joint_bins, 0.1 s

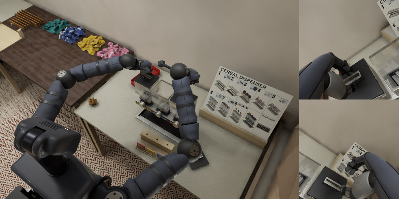R joints 89 22 -54 71 49 -94 39, 695 -155 475, 3 2 -100, 100 -6 3, 34, tips 15 22 124, 23 71 125, 6 71 125, -10 40 66, -21 39 59. L joints 96 23 -85 71 64 -71 50, 711 96 389, 5 -2 -100, -100 3 -5, 12, tips 14 -30 124, 24 -57 125, 6 -57 125, -10 -43 56, -22 -42 51. Torso joints 735. Base. Camera -22 -472 1337, 50 38 -78, 56 -83 -5

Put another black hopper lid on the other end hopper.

128 128 128 128 128 128 128 90 128 128 128 128 128 128 128 128 128 128 128 128 128 128 128 128 128 128 128 128 128 128 0 127 135 130 129 124 129 128 124 130 128 128 128 128 128 128 128 128 128 128
